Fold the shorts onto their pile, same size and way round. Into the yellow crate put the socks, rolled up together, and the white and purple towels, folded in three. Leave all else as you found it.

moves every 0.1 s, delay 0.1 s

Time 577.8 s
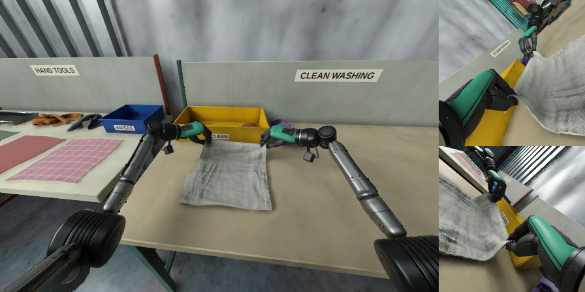C535 R550587377462581544425445537000t514539625i519551626m504550627r487547622l472549609e588577269 L488587383546581536420555477000t512465626i517450625m504450626r487453621l472451609e436579283 E506524

R500476484504497500500 L497476485504503500500
R500475484504497500500 L498476484504503500500
R500475484504498499500 L497476484504503500500
R499476484504498499500 L497476483504502500500
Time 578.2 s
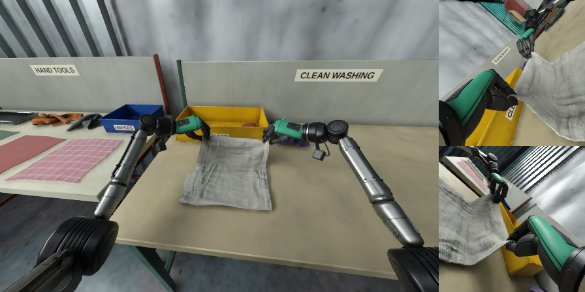C535 R549577371461579547423444531000t514539625i519551626m504550627r487547622l472549609e592578265 L487577377547579539419556483000t512464626i517450625m504450626r487453621l472451609e432581280 E506524

R499476484504496499500 L497477483504503499500
R499475484504495500500 L496477484504503499500
R499475485504495500500 L496477485504503499500
R499476485504495500500 L496476484504503498500
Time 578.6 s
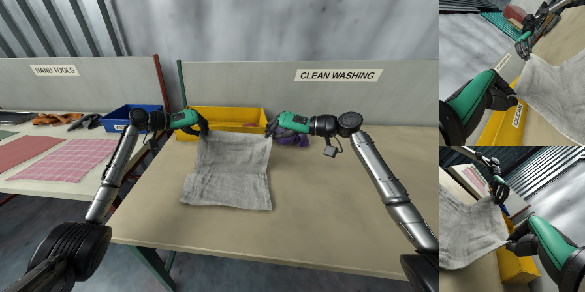C535 R549568365459577549421443524000t514539625i519551626m504550627r487547622l472549609e595578263 L486568370549577541419557490000t512464626i517450625m504450626r487453621l472451609e429582279 E506524

R499475486504495500500 L496476484504504498500
R498475485504495500500 L495476484504504498500
R497475485504496500500 L495476484504503498500
R497475485504495500500 L495477483504503498500
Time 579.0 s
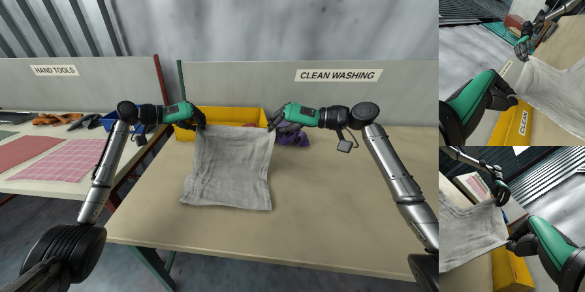C535 R548558359456574551420442516000t514539625i519551626m504550626r487547622l472549609e597577262 L485559364553573543420559497000t512464626i517450625m504450626r487453621l472451609e427582278 E506524

R497475485504495500500 L495477483504503498500
R497475485504495500500 L495478483504503498500
R496477484504495499500 L495480483503504498500
R496477484504495499500 L494481482504504498500
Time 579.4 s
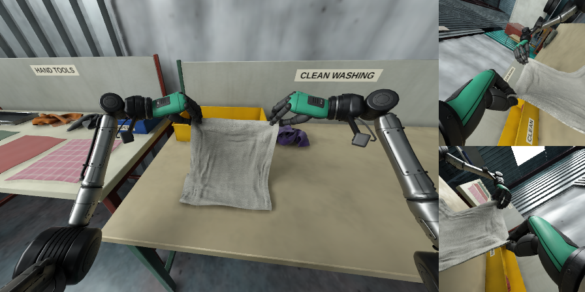C535 R546548353453571552419442507000t514539625i519551626m504550626r487547622l472549609e598575262 L483549357556569545421562504000t512464626i517450625m504450626r487453621l472451609e425582277 E506524

R496478483504495500500 L494481482504503498500
R496479483505495501500 L494483480505503497500
R496480482505494501500 L493483480505503496500
R495481482505493500500 L492484479505503496500
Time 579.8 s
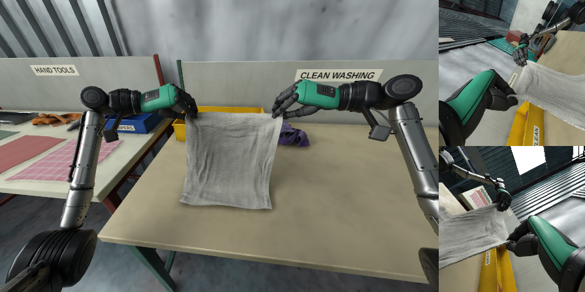C535 R545539347450568553419442498000t514539625i519551626m504550626r487547622l472549609e600574263 L481542350560565547424564511000t512464626i517450625m504450626r487453621l472451609e423583275 E506524

R494480482505493500500 L492484479505503496500
R493481481505494500500 L491485478505503496500
R493481480505494500500 L491486478505504496500
R493482480505494500500 L491487477505504496500
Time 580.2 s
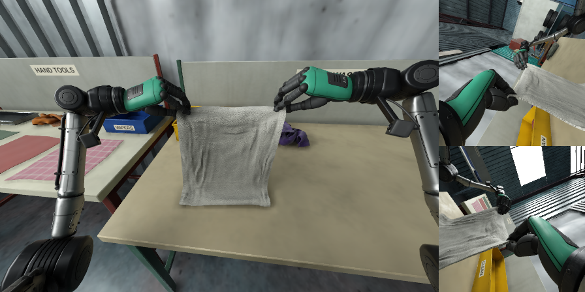C535 R542532339445564553420442486000t514539625i519551626m504550626r487547622l472549609e600573263 L479535342566557549428567519000t513464626i517450625m504450626r487453621l472451609e422585272 E506524

R493483481504494501500 L491488479505503496500
R493485483503495501500 L492490481504502497500
R494488487503496500500e502496501 L493492484503502497500
R496492491503497500500 L495494488502502498500
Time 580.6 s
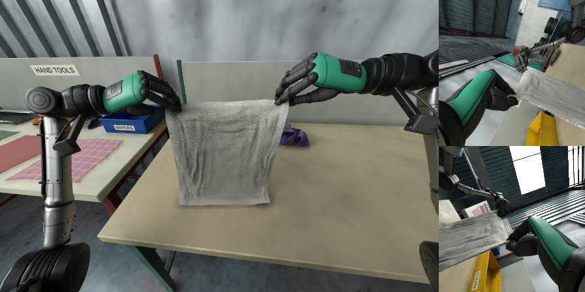C535 R539525332440561552421443477000t514539625i519551626m504550626r487547622l472549609e599572264 L475530333571550550433569527000t513464626i517449625m504450626r487453621l472451609e422587270 E506524

R498496495
R500498498500499500500 L499499498
hold
hold
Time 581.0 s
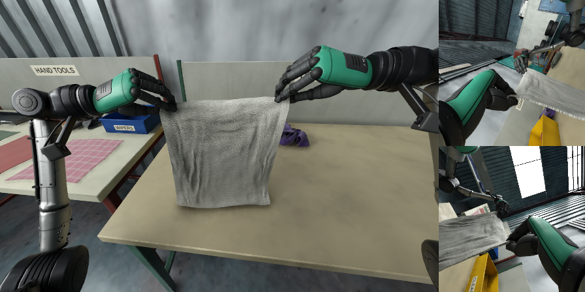C535 R538523329439560552422443473000t514539625i519551626m504550626r487547622l472549609e600571264 L474528330572548549434570529000t513464626i517449625m504450626r487453621l472451609e421588269 E506524

R500500499
hold
L500499500
hold
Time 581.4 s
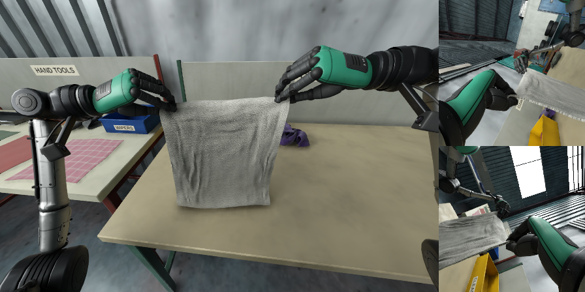C535 R538523329439560552422444473000t514539625i519551626m504550626r487547622l472549609e600571264 L474528330573548549434570529000t513464626i517449625m504450626r487453621l472451609e421588269 E506524

hold
hold
hold
hold
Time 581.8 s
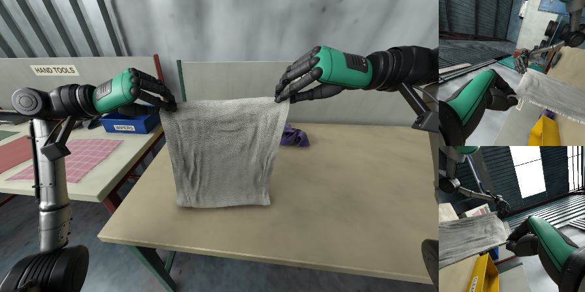C535 R538523329439560552422444473000t514539625i519551626m504550626r487547622l472549609e600571264 L474528330573548549434570529000t513464626i517449625m504450626r487453621l472451609e421588269 E506524

hold
hold
hold
hold
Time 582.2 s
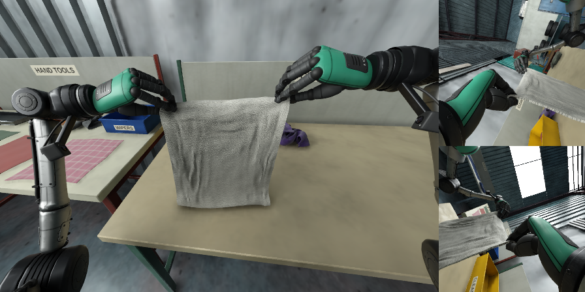C535 R538523329439560552422444473000t514539625i519551626m504550626r487547622l472549609e600571264 L474528330573548549434570529000t513464626i517449625m504450626r487453621l472451609e421588269 E506524

hold
hold
hold
hold
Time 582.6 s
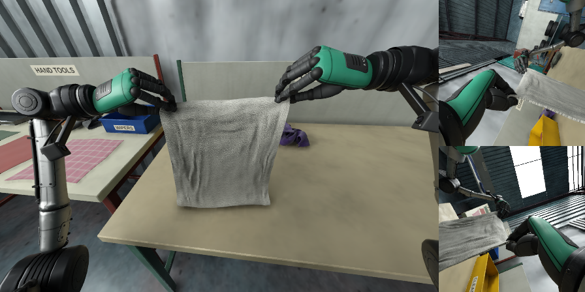C535 R538523329439560552422444473000t514539625i519551626m504550626r487547622l472549609e600571264 L474528330573548549434570529000t513464626i517449625m504450626r487453621l472451609e421588269 E506524

hold
hold
hold
R500502503500501500500 L500502503500499500500
R500504508499502500500 L500504507499498500500
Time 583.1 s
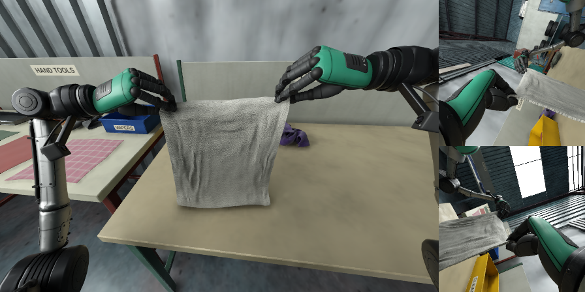C535 R538523329439560552422444473000t514539625i519551626m504550626r487547622l472549609e600571264 L474528330572548549434570529000t513464626i517449625m504450626r487453621l472451609e421588269 E506524

R499508513498502500500 L500508512497497501500
R499510516497503499500 L500510515497497501500
R499513518497504499500 L500513517496496501500
R500515519496505499500 L500514518496495501500
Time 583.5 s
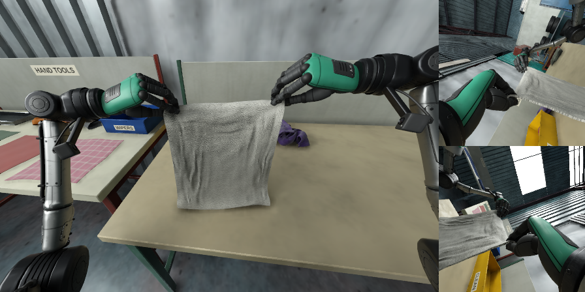C535 R537527335441562552421443478000t514539625i519551626m504550626r487547622l472549609e599571265 L474532335570550550433570524000t513464626i517449625m504450626r487453621l472451609e421588269 E506524

R500517519496505499500 L500516518495494502500
R500517518496505499500 L500517517495494502500
R499518517496506498500 L500518516494494502500
R500519517495506498500 L500518515494494502500
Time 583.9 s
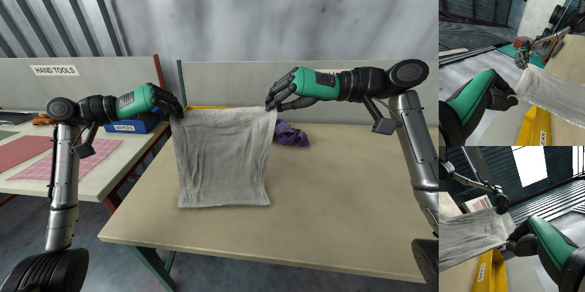C535 R537534342446566552419443487000t514539625i519551626m504550626r487547622l472549609e598572266 L474539343565556552430570513000t512464626i517450625m504450626r487453621l472451609e421589268 E506524

R500519516495505498500 L500518514494494502500
R500519516495505499500 L500518514495494502500
R499520516495505499500 L501519514495494502500
R500521516495506498500 L501520514494493502500
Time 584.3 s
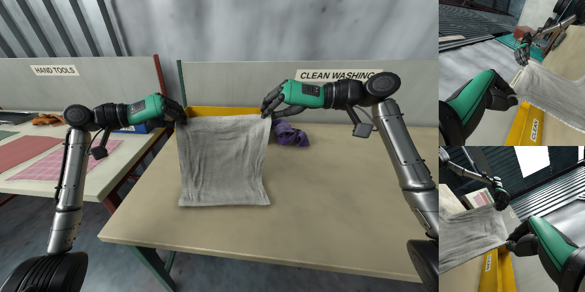C535 R537542349451571551417444497000t514539625i519551626m504550627r487547622l472549609e597572266 L474547349559562552427568502000t512464626i517450625m504450626r487453621l472451609e421589267 E506524

R500520516496506498500 L500520514494493502500
R500520516496505499500 L500519514495494502500
R500520516496505500500 L500518515495495501500
R500520516496505500500 L500519515495495500500
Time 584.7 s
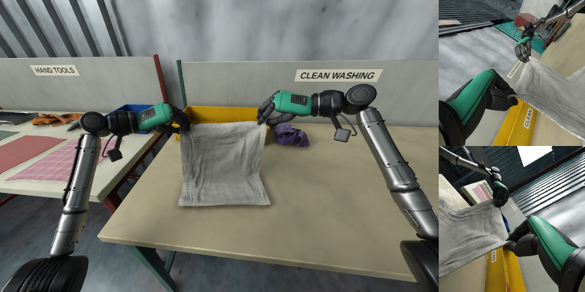C535 R537551356456575550416446506000t514539625i519551626m504550627r487547622l472549609e595573267 L474556355553567551426566490000t512464626i517450625m504450626r487453621l472451609e421590266 E506524

R501520516496505500500 L500519515496495500500
R501520516497505501500 L500519515496495500500
R501520516497505501500 L500518516496494500500
R500521517497505501500 L500519516496494500500
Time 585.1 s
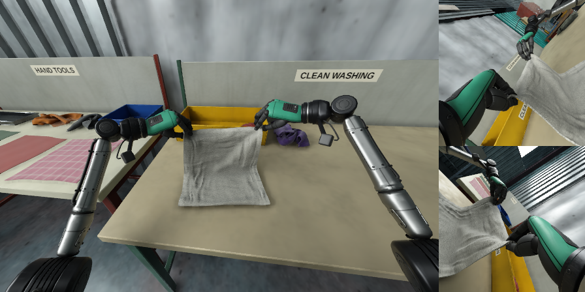C535 R537559363458577548417446515000t514539625i519551626m504550627r487547622l472549609e593574267 L474564361550570550427566481000t512464626i517450625m504450626r487453621l472451609e423591266 E506524

R500520517496505501500 L500519515496495500500
R501520516496505500500 L500519515496495500500
R501520516497505500500 L500518515496495500500
R500520515497505501500 L500519515496495500500
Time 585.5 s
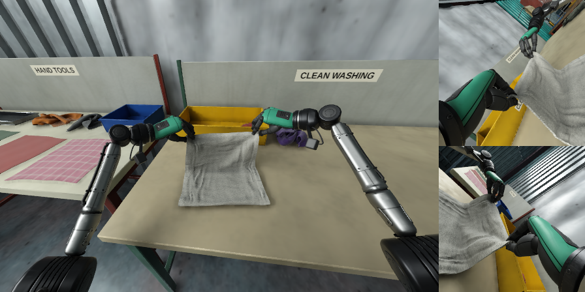C535 R537568369461579547419446523000t514539625i519551626m504551627r487547622l472549609e590575269 L474573367547573549429564472000t512464626i517450625m504450626r487453621l472451609e425591266 E506524

R501521516497505501500 L500519515496495500500
R501520516497505501500 L500519515496494500500
R501520516497504501500 L500518514496494500500
R501520516497504501500 L500518514497494500500
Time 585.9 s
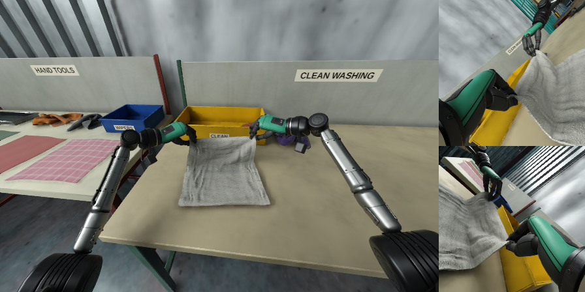C535 R537577376462581545422446530000t514539625i519551626m504551627r487547622l472549609e586575270 L474581373543576548431562463000t512464626i517450625m504450626r487453621l472451609e427591268 E506524

R501520516497504502500 L500518514497495501500
R501521515497504502500 L500517513497495501500
R501521515497504502500 L499516513497495501500
R501520516497504502500 L500517513497494500500
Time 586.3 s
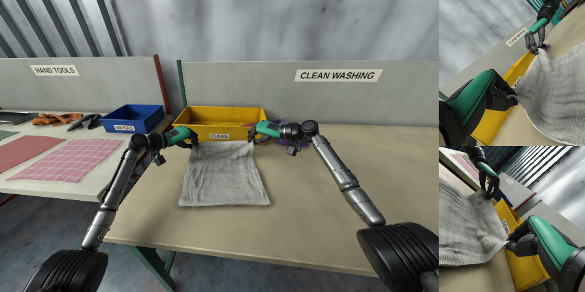C535 R537586382462582543424446537000t514539625i519551626m504551627r487547622l472549609e581574273 L475588378540579547433560456000t512464626i517450625m504450626r487453621l472451609e429591269 E506524

R502518515497503502500 L500516512497495500500
R501517513497503501500 L500514510497495500500
R501513510498503501500 L499510508498496501500
R501509507 L499507506498497501500
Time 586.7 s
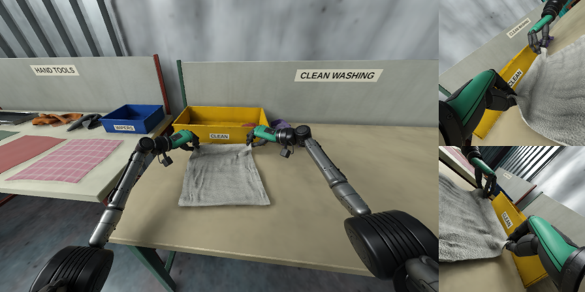C535 R537594387462583541427446542000t514539625i519551626m504551627r487547622l472549609e576571277 L475595383537581546436558449000t512464626i517450625m504450626r487453621l472451609e432591270 E506524

R502504504 L499503503
R502501502500501500500
hold
R501498500 L499499500
hold
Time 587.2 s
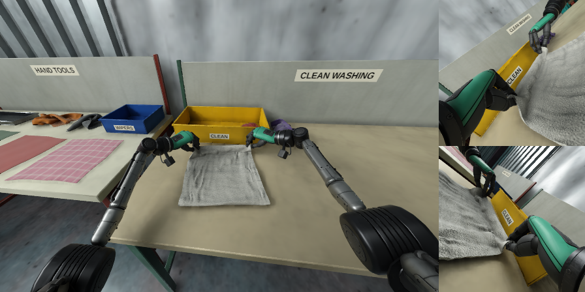C535 R537596389461583541428445543000t513539625i519551626m504551627r487547622l472549609e574569279 L475597384535582545437557447000t512464626i517450625m504449626r487453621l472451609e432590271 E506524

Rt504524491
R502499500t503515494i501494497m500499497r499506501l499505501 Lt504482493i503506497m500500498r500494501l499495501
Rt502497498i502508500m500512500r500513501l499514501 Lt503499497i503494500m500491500r500489501l499488501
Rt501485499i502517501m500518499r499521500l500521500 Lt503511498i502483500m500482499r499481501l500481501
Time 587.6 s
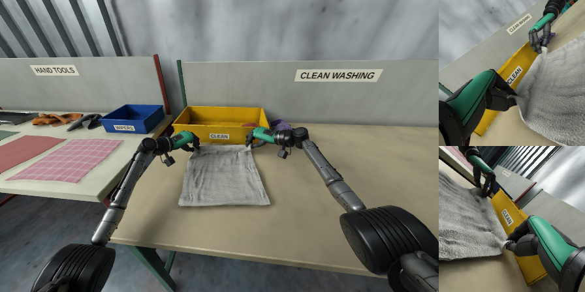C535 R537596389462583541428445543000t514539625i520552626m504552626r487550622l471552610e574570278 L475597384535582545437557447001t513465626i519450625m504448626r487450622l471448610e432590271 E506524

Rt501482500i501519500r500515499l501516500 Lt502514499i501480500m500483500r500482500l501481500
Rm500511499r501508499l501508499 Lt501514500i501482499m500488500l501488499
Rt500494500i500506499m500504499r501506500l501505499 Lt500506500i501492500r501494499l501494499
Rt500499500i500501500 Lt500501500
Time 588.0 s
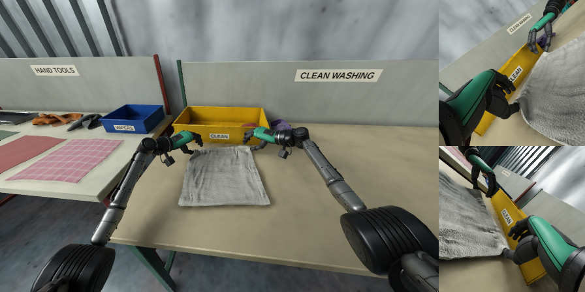C535 R537596389462583541428445543033t515523624i521571626m504570625r487567622l472570610e575570278 L474597384535582545437557447033t515478624i521429625m504430625r487430622l472428610e432590271 E506524

hold
Li500501500r500499500
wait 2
R501499499 L499500500
R502500499 L498500500
R504500499 L496500499
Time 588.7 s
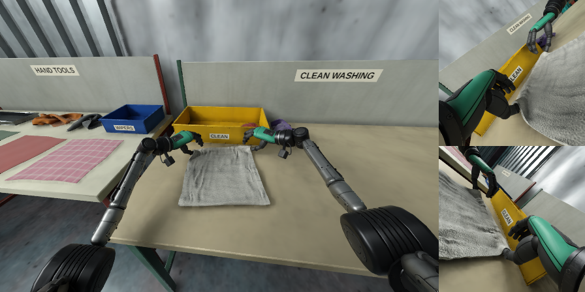C535 R537596389462583541428445543033t515522624i521571626m504571625r488571622l472573609e575570278 L474597384535582545437557447034t515478624i521429625m504429625r487429621l472427609e432590271 E506524

R506500500 L494500499
R509500499 L491500499
R512500499 L488501499
R514501499 L485502499
